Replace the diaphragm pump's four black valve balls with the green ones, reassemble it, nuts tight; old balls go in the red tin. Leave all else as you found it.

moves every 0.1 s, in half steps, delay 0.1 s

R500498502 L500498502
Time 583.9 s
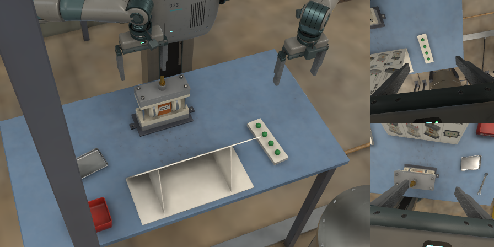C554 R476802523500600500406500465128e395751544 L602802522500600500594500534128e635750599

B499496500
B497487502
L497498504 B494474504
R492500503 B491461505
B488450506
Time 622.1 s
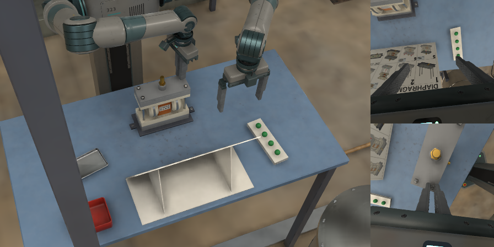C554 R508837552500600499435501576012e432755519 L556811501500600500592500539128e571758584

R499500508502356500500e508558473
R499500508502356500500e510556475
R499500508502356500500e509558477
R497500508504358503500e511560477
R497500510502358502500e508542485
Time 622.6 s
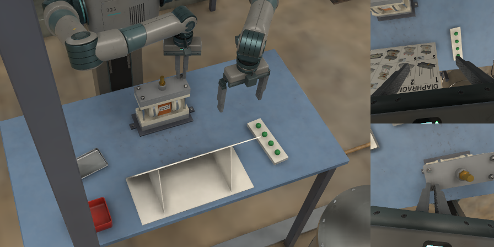C554 R508837552501600499401500486012e434766513 L556811501500600500592500540128e571758584

R497500510502360502500e508538487
R497500510502360502500e510536489
R495500509502360502500e510544487
R495500507502382502500
R495500507502424502500
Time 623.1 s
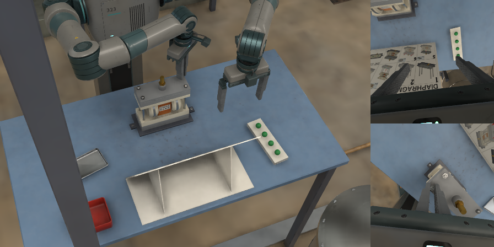C554 R509837552501600499457500410012e435774510 L556811501500600500592500540128e571758584

R495500507502464502500
hold
hold
hold
R493500507502500500510
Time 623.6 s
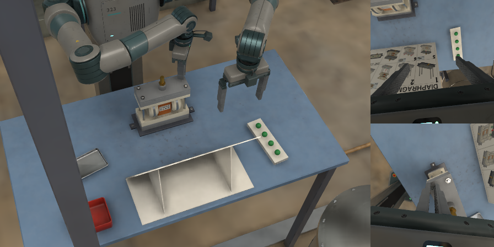C554 R509837552501600500480500402012e436777510 L556811501500600500592500540128e571758584

hold
hold
hold
R498498502500508502500
R498498502500540502500
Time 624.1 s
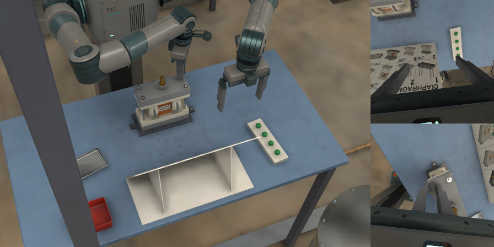C554 R508837553501600500480500402022e436777509 L556811501500600500592500540128e571758584

R498498502500576500500
R498498502498606500500e491466509
R498498502498618500500
R498498502500622500500
R498498502500618498500
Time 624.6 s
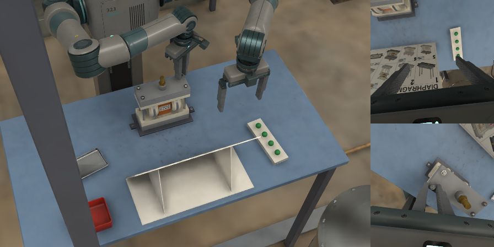C554 R508838553500600500429499429022e435772511 L556811501500600500592500540128e571758584

R498498500500586498500
hold
hold
R496498501500504500485
hold
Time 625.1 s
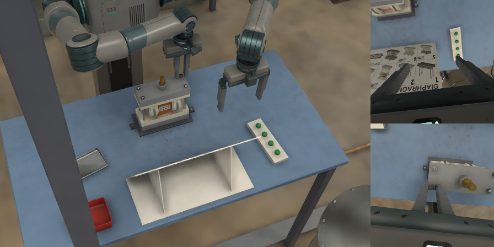C554 R508837553500600500405500469022e434768513 L556811501500600500592500540128e571758584

hold
R498498502
R498498502500492500500
R498498502500454500500e503514494
R498498502500418500500
R498496502500422500500
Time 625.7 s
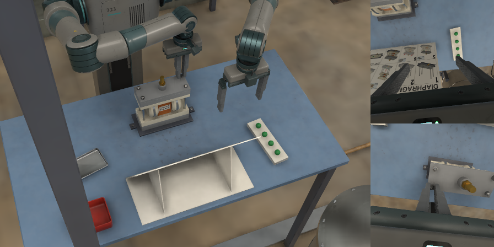C554 R508837553500600500409500457012e434768512 L556811501500600500592500539128e571758584

R498494502500450500500
hold
hold
hold
hold
R498472502
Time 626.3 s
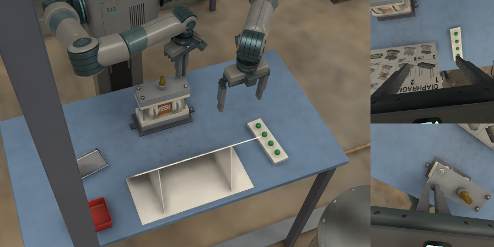C554 R508837553500600500426500433012e435771511 L556811501500600500592500540128e571758584

R498444502500502500500
R491412495500508500500
R476402486500516500500e466448511
R447420462500528500500e434456495
R420448438500538500500e404472480
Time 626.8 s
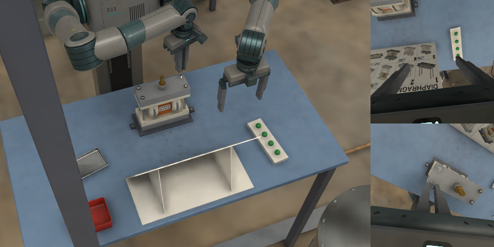C554 R507826552500600500423500436012e433765513 L556811501500600500592500540128e571758584

R398476421500546500500e381490467
R389490413500550500500e374502466
R389496413500550500500e373508470
R389498413500550500500e374512476
R389498413500550502500e373514482
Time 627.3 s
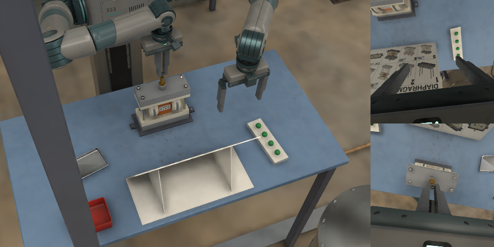C554 R489820537501600500407501462012e410761508 L555811501500600500592500539128e571758584

R389500413500550502500e376516488
R393514416500550502500e382522491
R395530418500550502500e386532494
R400550421500550502500e392540495
R404566426500550502500
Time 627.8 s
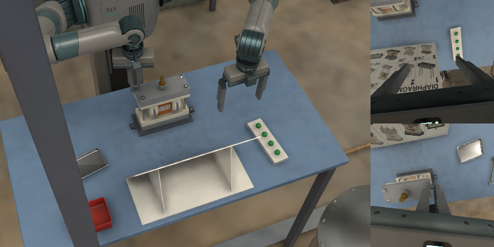C554 R467821519500600500400500497012e384765505 L555811501500600500592500540128e571758584

R409576428498550500500
R413582433498550500500
R415584433498552500500
R415586433500552502500
R415586433500550502500e424554509
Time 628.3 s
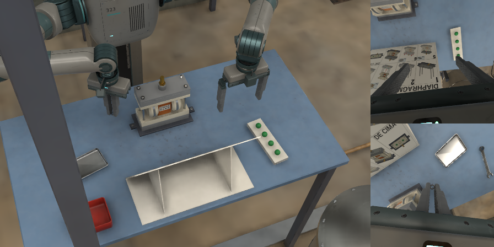C554 R449837504500600500405500532012e364776505 L555811501500600500592500540128e571758584

R415586433498550500500
R415586433498550500500
R417584434498550500500
R418582436500548502500
R422578438498546502500
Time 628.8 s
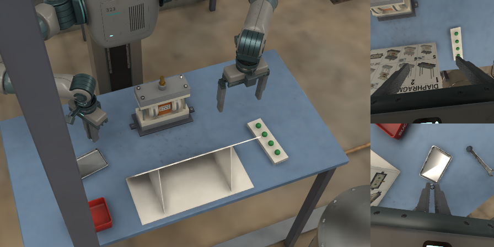C554 R432855490500600500423500563012e348787508 L555811501500600500592500540128e571758584

R431570446498542502500
R444558456498534500500e470528512
R464536473498522500500
hold
hold
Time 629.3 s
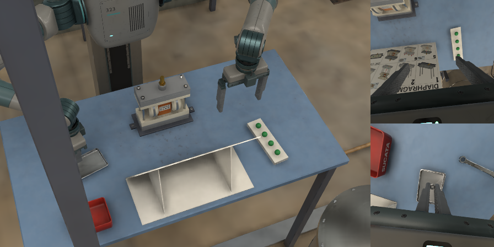C554 R418869479500600500443500582012e340795511 L555811501500600500592500540128e571758584

R500498502
hold
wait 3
R504498503
hold
hold
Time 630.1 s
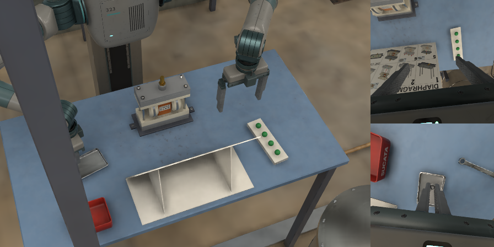C554 R418869478500600500444500583012e339795511 L555811501500600500592500540128e571758584

hold
hold
R500518502
R498540500
R498562500
R498570500
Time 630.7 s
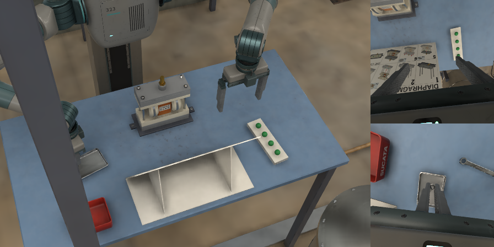C554 R418872478500600500444500583012e340796511 L555811501500600500592500540128e571758584

R500564502
R499550504
R501528504
R499512504
hold
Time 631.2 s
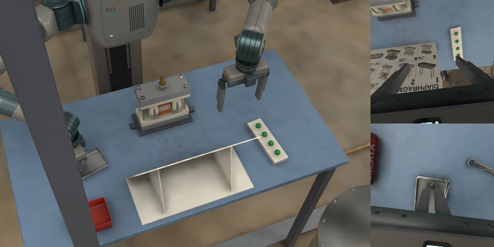C554 R418884478500600500444500583012e340801510 L555811501500600500592500540128e571758584

R500500502
hold
hold
R502500502500500500510
hold
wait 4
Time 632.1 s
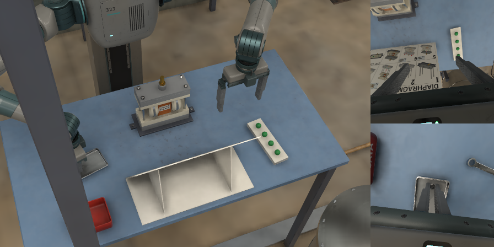C554 R418884478500600500444500583018e340802510 L555811501500600500592500540128e571758584

R502482502500506500500
R505458505500514500500
R518430515500532500500e515462496
R540410530500550500500e528456490
R561400543500566500500e540446486
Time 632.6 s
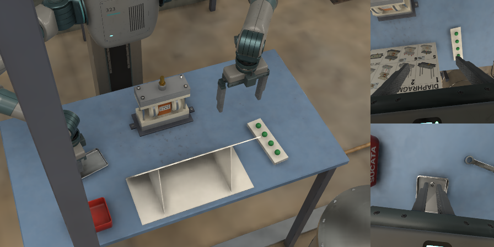C554 R418880479500600500450500586022e340800510 L555811501500600500592500540128e571758584

R577396553500576502500
R585396559500582502500
R588396561500584502500
R588398561500584500500
R588398561500584500500e578424489
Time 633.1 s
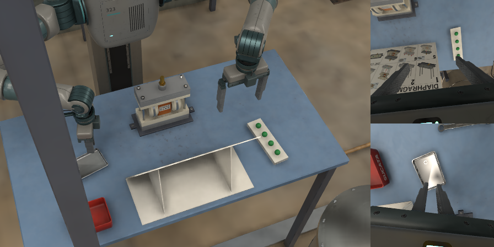C554 R433860488500600500499500600022e350788507 L555811501500600500592500540128e571758584

R586398561500584500500
R588396561500584500500
R588398561500584500500
R590398561500584498500
R592402564500584498500e592412519
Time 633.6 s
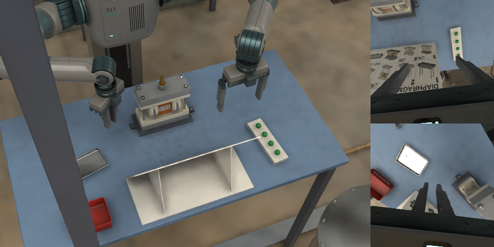C554 R452837501499600500560500580022e370768507 L555811501500600500592500540128e571758584

R594406566500584500500
R599422571500584500500
R607442574500584500500
R614464577500584500500
R618482580500584500500
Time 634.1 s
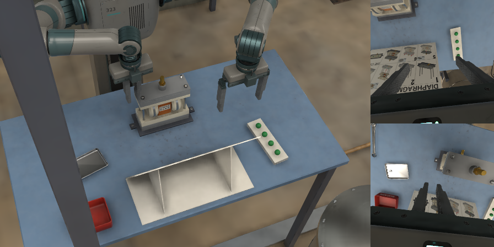C554 R470822513500600500592500539022e386754511 L555811501500600500592500540128e571758584

R620492582500584498500e627446544
R619496584498584498500
R619498584498582498500
R619498584498582498500
R610516576500580498500
